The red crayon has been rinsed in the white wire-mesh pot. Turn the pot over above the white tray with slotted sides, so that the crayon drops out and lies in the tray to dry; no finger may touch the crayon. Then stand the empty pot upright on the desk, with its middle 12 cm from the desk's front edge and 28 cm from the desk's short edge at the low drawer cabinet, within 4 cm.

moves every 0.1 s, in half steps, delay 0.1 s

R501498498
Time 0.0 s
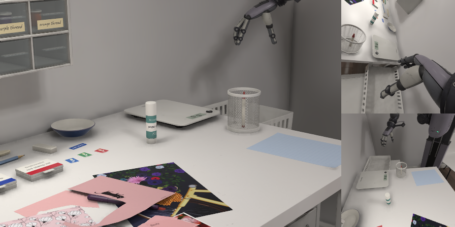C515 R557553638500600500400500495081t513490603i518589604m503590605r489590602e635458642

Rt500499500i500502500
Rt500493497i500508496m500505498r500502499
Rt499486492i500515491m500512493r500508496
Rt500483489i500518488m500514491r500515490
Rt500486489i500516488m500513490r500516489
Rt501492492i500507493m500511491
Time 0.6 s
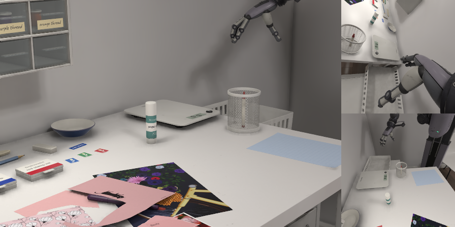C515 R557553638500600500400500495081t512473593i518606596m503604597r489603594e635458642

Ri500505494r500508494
Rt500498498
Ri500502498
R500502496497502501500
R500508491491506505500
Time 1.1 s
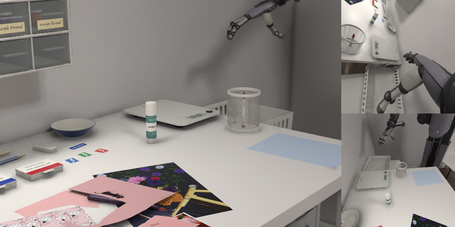C515 R557553638500600500400500495081t513469589i518610590m503611591r489611588e635459642

R500516487483510508500
R499522484475514510500
R499526479468516511500
R498530477465520514500
R499532475463520513500
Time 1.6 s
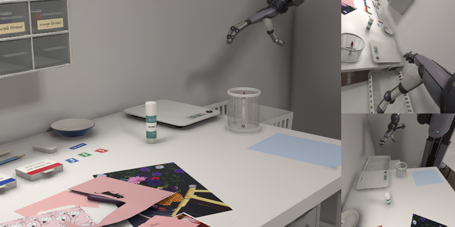C515 R556558634492598482400493506081t513469589i518610590m503611591r489611588e633463652

R499534473462522515500
R499534473462522515500
R500534471462522515500
R500534471462520515500
R502534472462520515500
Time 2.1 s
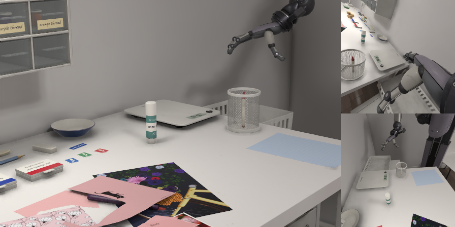C515 R555565628476587458404486525081t513469589i518610590m503611591r489611588e629476669

R504534473462522515500
R505532471462522515500
R507532470462522515500
R507532470461522517500
R509532471461522517500
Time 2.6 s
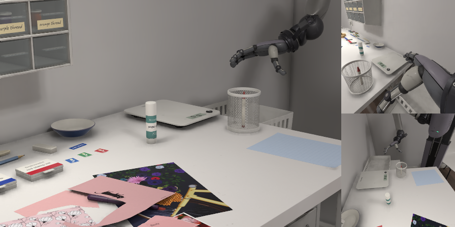C515 R556572621459569441412485544081t513469589i518610590m503611591r489611588e626496681

R509530471462520515500
R512530470462520515500
R512530470462520515500
R515530467462522515500
R517528468462522515500
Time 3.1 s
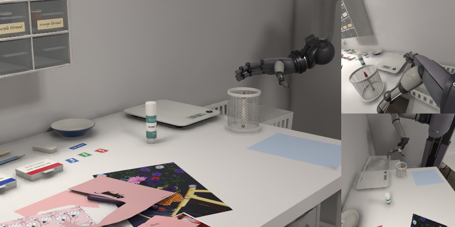C515 R557578615441545432422490561081t513469589i518610590m503611591r489611588e620512681

R520526467462520515500
R518522471467518513500
R516518476473514510500
R511512481481510507500
R508506488488506506500
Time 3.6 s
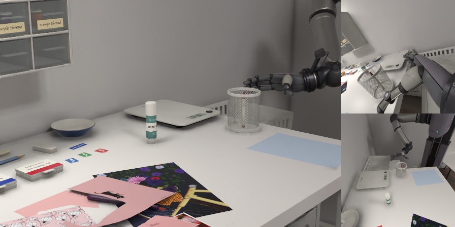C515 R560582609430523433431499572081t513469589i518610590m503611591r489611588e613524674

hold
hold
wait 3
R502500496
hold
R502498496
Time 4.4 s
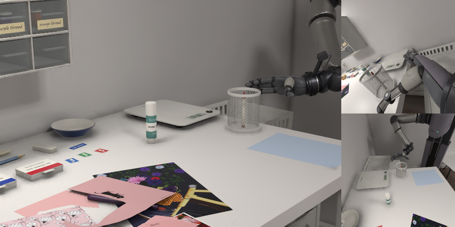C515 R561583609429521433432500573081t513469589i518610590m503611591r489611588e612526673

hold
hold
hold
R497500496t500501501i500499501m500499501r500498501
R484502483t500507506i500491507m500491507r500490508
R466504469t500512509i500488509m500488509r500487509
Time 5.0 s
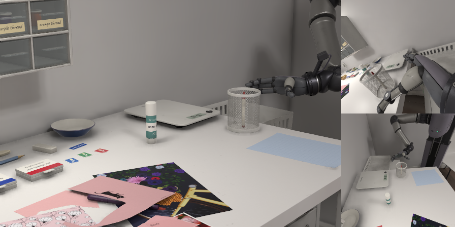C515 R560583608429521433432500573081t513470591i518608592m503609593r489608590e612526673

R447508448i500488509m500488509r500488509
R434512438t500507505i500495504m500495504r500494504
R437514437t500504503i500496503m500496503r500497502
R448514447t500503502i500498501
R463510461t500503501i500493502m500496501
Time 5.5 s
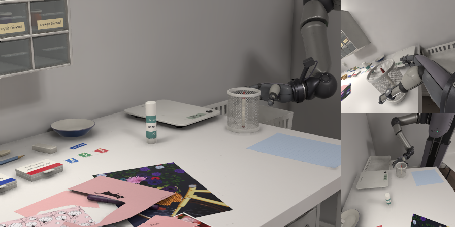C515 R547585597429521433432500573081t513482600i518596601m503597602r489597599e604528661

R477506474t500495496i500499500m500499500
Rt500499499
Rt500509503i500496502m500497501
Rt501526507i500486504m500492502
Rt500500501i500502499m500501500
